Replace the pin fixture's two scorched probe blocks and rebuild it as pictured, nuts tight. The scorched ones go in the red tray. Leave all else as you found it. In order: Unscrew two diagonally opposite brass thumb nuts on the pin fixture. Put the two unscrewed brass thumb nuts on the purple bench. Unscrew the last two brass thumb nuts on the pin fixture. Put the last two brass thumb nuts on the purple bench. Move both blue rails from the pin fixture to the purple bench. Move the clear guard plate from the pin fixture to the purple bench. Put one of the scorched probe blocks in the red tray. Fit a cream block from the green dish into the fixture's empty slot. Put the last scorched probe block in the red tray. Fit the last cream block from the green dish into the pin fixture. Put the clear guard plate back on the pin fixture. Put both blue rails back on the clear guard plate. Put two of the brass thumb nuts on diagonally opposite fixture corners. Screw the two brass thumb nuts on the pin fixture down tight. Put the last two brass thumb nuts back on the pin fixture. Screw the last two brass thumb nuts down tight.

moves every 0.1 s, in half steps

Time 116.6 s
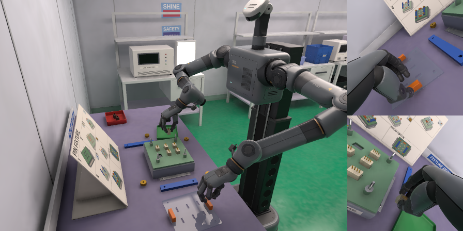C525 R493645511495600499402495479011t517533623i525560625m506561624r487541559e514597610 L532656405488599496595512529024t517473624i525433624m506433624r487459566e643575420

R484444410500494500500e474482416
R485456406r500501498e479480411
R482470399500496502500e487484407
R481490397498494502500e497492405
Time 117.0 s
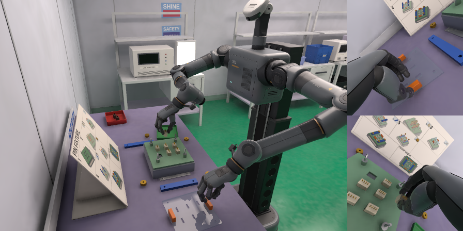C525 R489636490495600499403495475011t517533623i525560625m506561624r486542557e509593590 L532656405488599496595512529024t517473624i525433624m506433624r487459566e643575420

R481504395e507496407
R483514406498496500500e512494412
R484516416500496502500
R488512438
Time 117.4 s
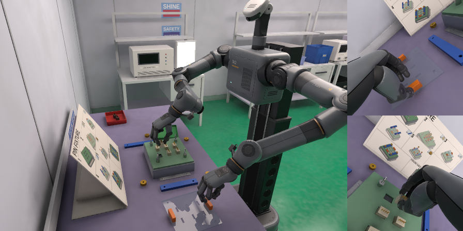C525 R486639470495600500404495473011t517533623i525560625m506561624r486542556e512592570 L532656405488599496595512529024t517473624i525433624m506433624r487459566e643575420

R493508457498498502500
R496504481
hold
hold
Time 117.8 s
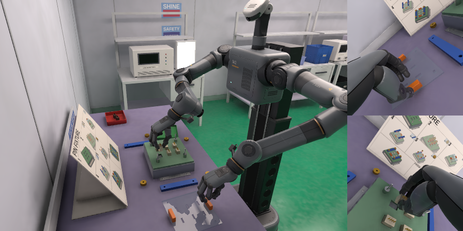C525 R485640466495600499404495472011t517533623i525560625m506561624r486542556e514592565 L532656405488599496595512529024t517473624i525433624m506433624r487459566e643575420

hold
R498518500498502500500
R498532500498504500500
R500532502500504502500
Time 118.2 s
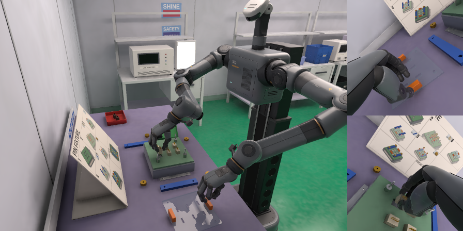C525 R485644466495600498404495474011t517533623i525560625m506561624r486542556e514594565 L532656405488599496595512529024t517473624i525433624m506433624r487459566e643575420

R500524502
R500520502498502500500
R500514500
R500512500500500500500
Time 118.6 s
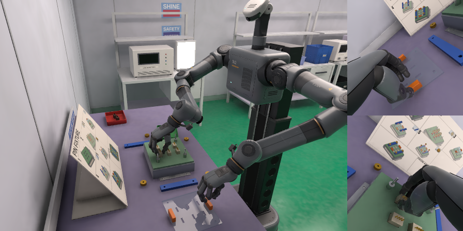C525 R485649466495600497403494475011t517533623i525560625m506561624r486542556e515596565 L532656405488599496595512529024t517473624i525433624m506433624r487459566e643575420

R500514500
hold
R500502500t503515495r500501500
hold
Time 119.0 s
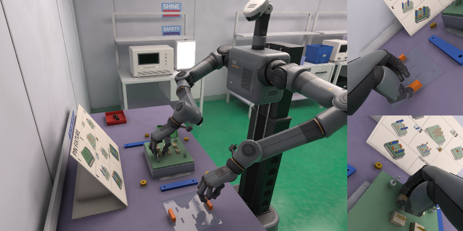C525 R485650466495600498403494475011t517533623i525560625m506561624r486543556e516596564 L532656405488599496595512529024t517473624i525433624m506433624r487459566e643575420

hold
R500500500t501507498i500496499m500497499
R500498500t499500500i500499500m500499500r500499500
Rt500499500i500501500m500501500
R500498500t500499500i500502500m500502500
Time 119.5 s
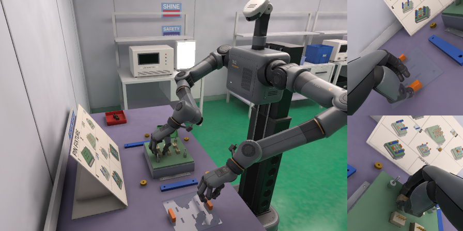C525 R485650466495600498403494475014t517531624i525561625m506562625r486542556e516596564 L532656405488599496595512529024t517473624i525433624m506433624r487459566e643575420

Rt500498500i500502500m500503500
R500496500t500498500i500503500m500503500
Rt500497500e496492499
R500496500t500498500i500503500r500499504
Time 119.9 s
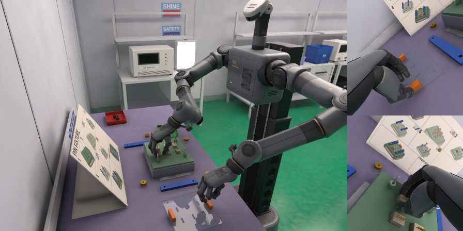C525 R485649466495600498403494475020t517528624i525564625m506565625r487542556e515595564 L532656405488599496595512529024t517473624i525433624m506433624r487459566e643575420

R500480500m500501500r500499505
R500460502t500501500i500501500m500499500r500500507
R501440504t500501500m500499500r500499506
R501430513r500499505
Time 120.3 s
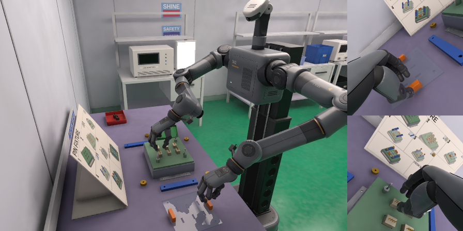C525 R485639466495600497403494475020t517529624i525566625m506565625r487541564e514593565 L532656405488599496595512529024t517473624i525433624m506433624r487459566e643575420

R500452545502492498500m500501500e476482550
R500484580503482497500m500501500e473494590
R498502598503480497500e478502612
R498506600501480496500e489502612
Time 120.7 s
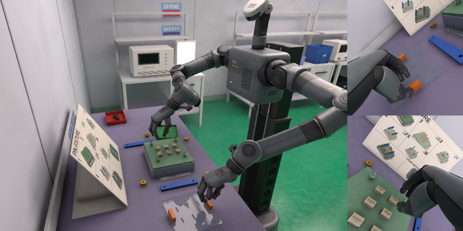C525 R485635483496600498407495463020t517529624i525566625m506565625r487540566e509591582 L532656405488599496595512529024t517473624i525433624m506433624r487459566e643575420

R499508602503480497500e496498616
R500508598503480497500e505492612
R500508598503480497500e513486612
R498508598501480496500e520478609
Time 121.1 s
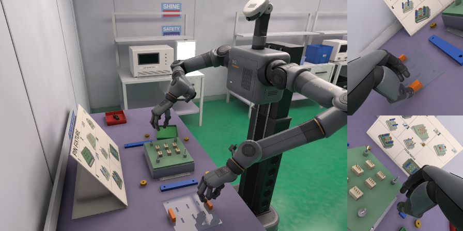C525 R485636505497600498414497449020t517529624i525566625m506565625r487540566e510589607 L532656405488599497595512529024t517473624i525433624m506433624r487459566e643575420

R498508600501480496500
R498506598503482497500
R500506588503484497500
R500506572501484496500
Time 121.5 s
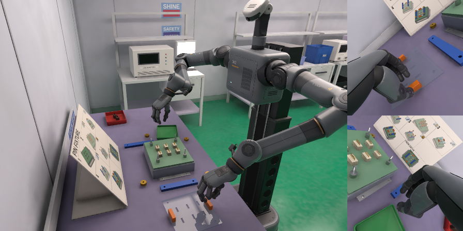C525 R485637525499600499422499438020t517529624i525566625m506565625r487540566e517583629 L532656405488599496595512529024t517473624i525433624m506433624r487459566e643575420

R500504555501488496500
R499502539500492498500
R498502518
hold
